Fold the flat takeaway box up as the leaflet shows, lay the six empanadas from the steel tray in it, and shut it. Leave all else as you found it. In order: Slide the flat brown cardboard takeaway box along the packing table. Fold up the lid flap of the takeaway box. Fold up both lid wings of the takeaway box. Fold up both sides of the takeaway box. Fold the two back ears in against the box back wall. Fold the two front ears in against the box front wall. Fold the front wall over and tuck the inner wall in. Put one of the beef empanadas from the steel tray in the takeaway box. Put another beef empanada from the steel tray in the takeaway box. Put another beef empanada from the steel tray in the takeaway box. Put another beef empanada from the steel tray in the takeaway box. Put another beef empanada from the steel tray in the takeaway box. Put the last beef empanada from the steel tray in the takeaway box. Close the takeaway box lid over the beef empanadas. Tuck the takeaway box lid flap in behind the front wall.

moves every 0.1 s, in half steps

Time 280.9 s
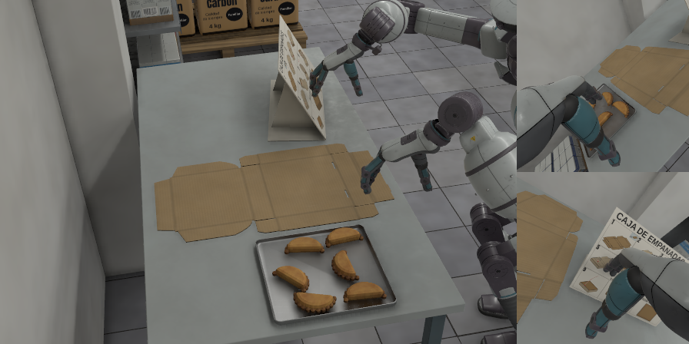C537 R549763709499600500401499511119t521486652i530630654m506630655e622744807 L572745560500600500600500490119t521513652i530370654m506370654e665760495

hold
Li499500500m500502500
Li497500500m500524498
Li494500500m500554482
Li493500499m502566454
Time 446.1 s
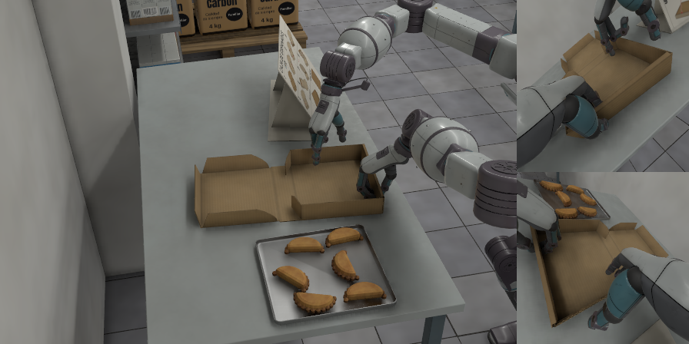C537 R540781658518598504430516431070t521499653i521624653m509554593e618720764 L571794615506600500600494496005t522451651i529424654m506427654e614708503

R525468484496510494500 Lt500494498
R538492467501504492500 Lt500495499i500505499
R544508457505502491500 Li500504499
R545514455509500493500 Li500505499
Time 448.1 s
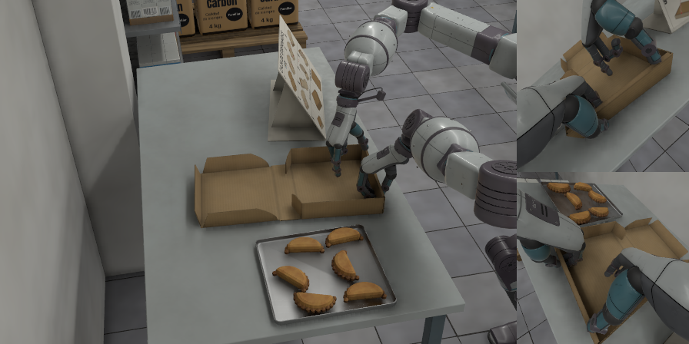C537 R554785644528596509429527435072t521493652i522618655m509554593e612718757 L571794615506600500600494496006t522451652i529424654m505427654e614708503

R503520503496500505500t500510502
Rt500511502 Lt500495498i500504499m500502500
R502522505t501511502 Lt500497499i500503499
R502524505t501512502 Lt499498499i500502500m500501500
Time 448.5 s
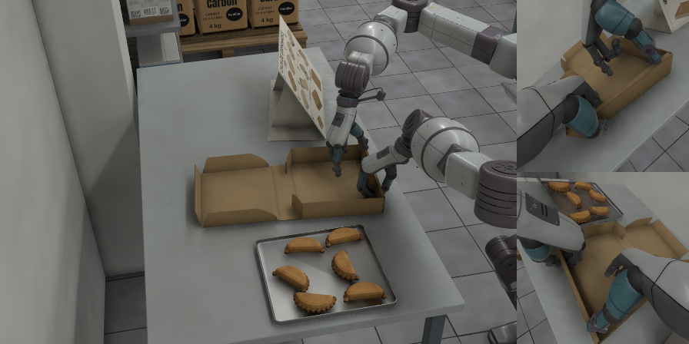C537 R554785644529595509429528435072t522494653i522618655m509554593e611718757 L571794615506600500600494496006t522452652i529424654m505427654e614708503

R502526505t501513502 Lt499499500i501501500
Rt500514502 Lt499500500
R503526503t500515502
Rt500516502 Li500501500m501500500
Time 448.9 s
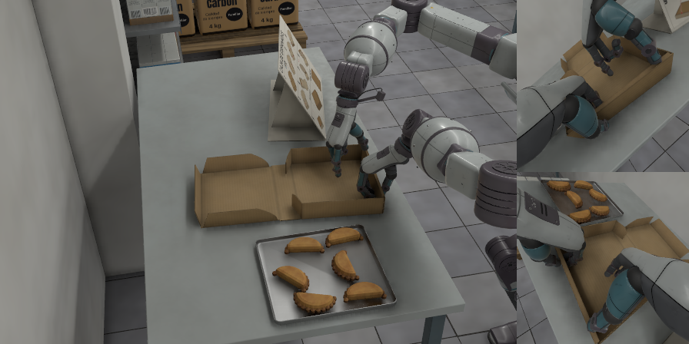C537 R554785644529595510429528436071t521494653i522618655m509554593e611718757 L571794615506600500600494496007t522453652i530424654m505427655e614708503

Rt501517502 Li499500500
R502526505t501517502
Rt501518502 Lt500499500m500501500
Rt501518502 Lt501500500
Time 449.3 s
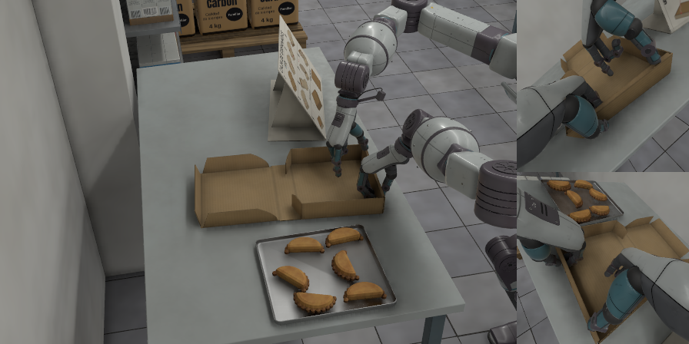C537 R554785645529595510429529436070t521495653i522618655m509554593e611718757 L571794615506600500600494496008t521453652i529424654m506426655e614708503

Rt501519502 Li501500500
hold
Rt501520502 Lt500501500i500501500m500502499
hold
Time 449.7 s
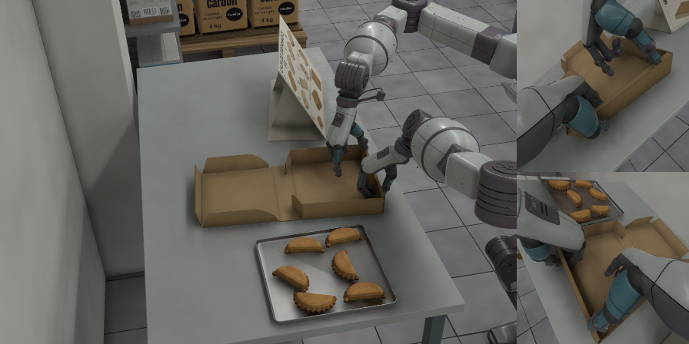C537 R554785645529595510429529436070t521496653i522618655m509554593e611718757 L571794615506600500600494496008t522453652i530424654m506426655e614708503

R501530503t502521502
R501532503
R501534503t502522502
R500536504
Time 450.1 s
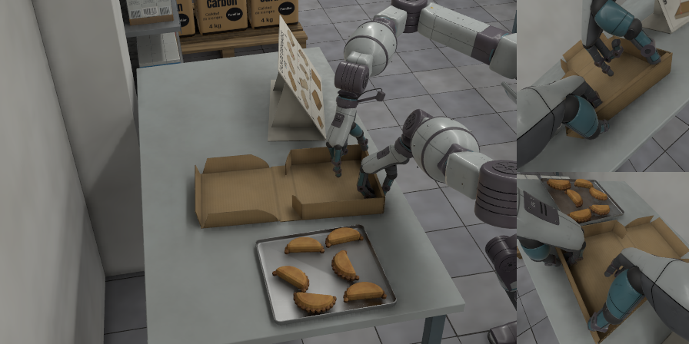C537 R554785645530595511429529436070t521496653i522618655m509554593e611718756 L571794615506600500600494495008t522454652i529424654m506427655e614708503

Rt502523502
hold
R501534503t502524501
Rt502525501
R496504500500500500500 L496502500
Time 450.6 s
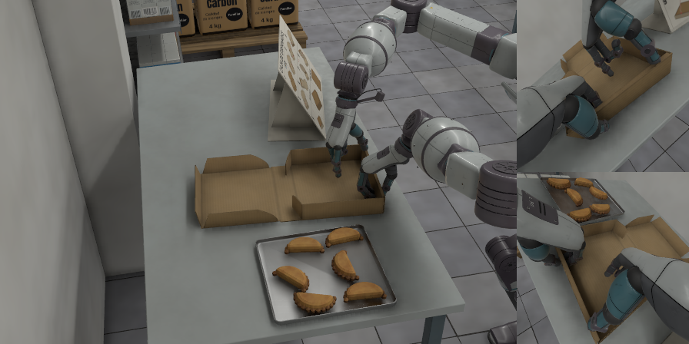C537 R554785645530595511429530436070t521495652i522618655m509554593e610718756 L571794615506600500600494495008t522454652i529424654m506427655e614708503

Rt502526502
R496506499
Rt499492500 L500502500i500499500
Rt499481499
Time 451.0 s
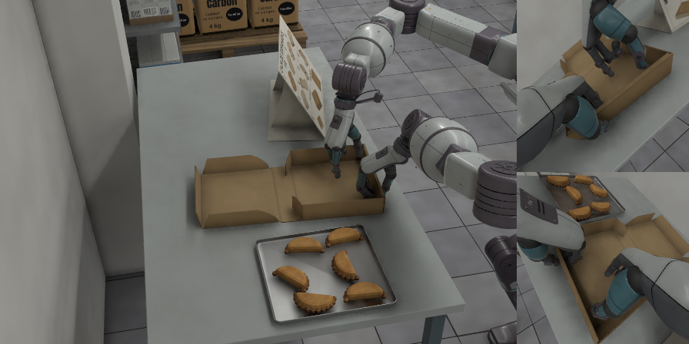C537 R554785645531594512430531436047t523518654i522618655m509554593e610718756 L571794615506600500600494496009t522455653i529425654m506428654e614708503

Rt499481499
R502512501494500504500t499488499 L501504498
R506526502488500510500t500492499 L503506499
R507524505489502511500t500494499 L504506500
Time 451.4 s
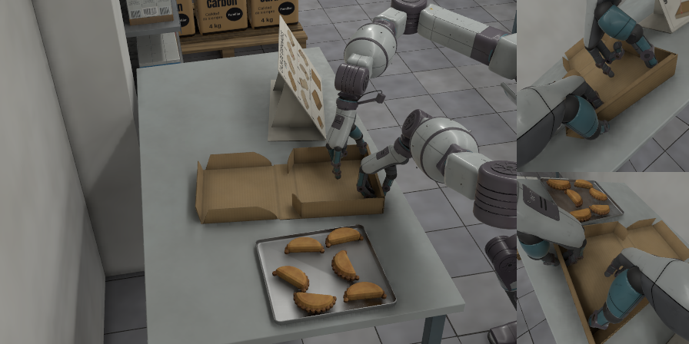C537 R554788645527596508429526435065t521500653i522618655m509554593e612720758 L571794615506600500600494496009t522455653i529425654m506428654e614708503

Rt501495499
L501506498
hold
Rt501498500
